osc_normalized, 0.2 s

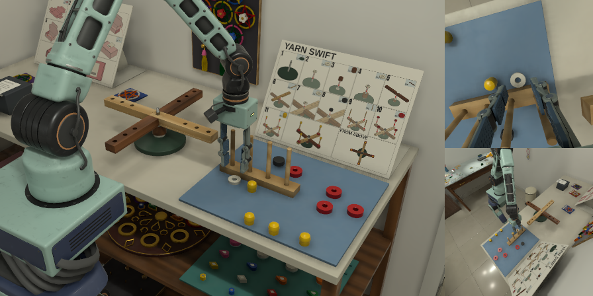R 440 -178 852, 0 0 -100, 3 100 0, 45. Base. Camera -554 -721 1610, 73 43 -54, 50 -86 0

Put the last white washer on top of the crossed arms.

[0.004, -0.005, -0.012, 0.000, 0.006, -0.004, 0.34, 0.000, 0.000, 0.000]
